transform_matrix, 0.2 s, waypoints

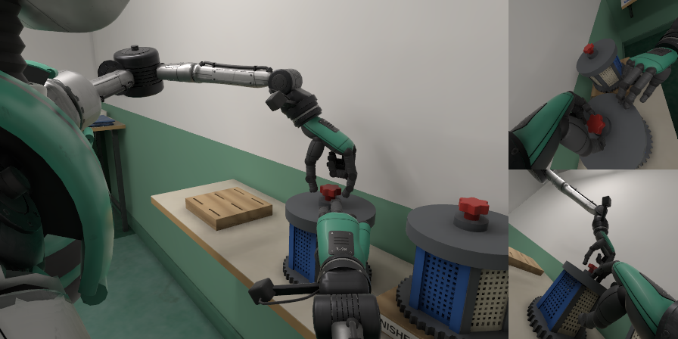R 501 25 119, 48 69 -55, 30 46 83, 70, tips 15 4 125, 23 89 125, 6 89 125, -10 40 66, -21 39 59. L 560 110 181, -2 2 -100, -67 74 3, 30, tips 15 -16 125, 15 -78 125, 6 -44 74, -10 -40 66, -21 -39 60. Base. Camera 153 -441 413, 39 88 -28, 91 -41 -1
right matrix: -0.824 0.304 0.477 0.501 0.566 0.459 0.685 0.025 -0.010 0.835 -0.550 0.119; gripper: 0.070; thumb: 0.015 0.004 0.125; index: 0.023 0.089 0.125; middle: 0.006 0.089 0.125; ring: -0.010 0.040 0.066; little: -0.021 0.039 0.059
left matrix: -0.744 -0.667 -0.022 0.560 -0.668 0.744 0.017 0.110 0.005 0.027 -1.000 0.181; gripper: 0.030; thumb: 0.015 -0.016 0.125; index: 0.015 -0.078 0.125; middle: 0.006 -0.044 0.074; ring: -0.010 -0.040 0.066; little: -0.021 -0.039 0.060
base: 0.000 0.000 0.000

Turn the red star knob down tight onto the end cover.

right matrix: -0.822 0.322 0.469 0.503 0.569 0.476 0.671 0.024 -0.007 0.818 -0.575 0.108; gripper: 0.055; index: 0.023 0.075 0.125; middle: 0.006 0.081 0.125
left matrix: -0.055 -0.998 -0.018 0.562 -0.998 0.054 0.011 0.111 -0.010 0.019 -1.000 0.180; thumb: 0.015 -0.017 0.125; index: 0.015 -0.078 0.126; middle: 0.006 -0.044 0.073; little: -0.021 -0.039 0.059
